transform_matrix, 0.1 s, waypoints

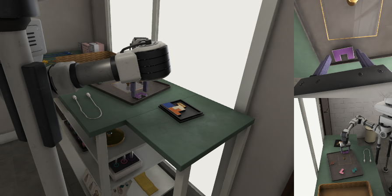R 662 -204 32, -1 0 -100, 92 -39 -1, 77. Base. Camera -143 -457 403, 87 23 -43, 27 -96 3
matrix: 0.390 0.921 -0.006 0.662 0.921 -0.390 0.001 -0.204 -0.001 -0.006 -1.000 0.032; gripper: 0.077
base: 0.000 0.000 0.000

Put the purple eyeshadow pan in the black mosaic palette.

matrix: 0.385 0.923 -0.008 0.660 0.923 -0.385 -0.001 -0.210 -0.004 -0.007 -1.000 0.022
base: 0.000 -0.001 -0.001
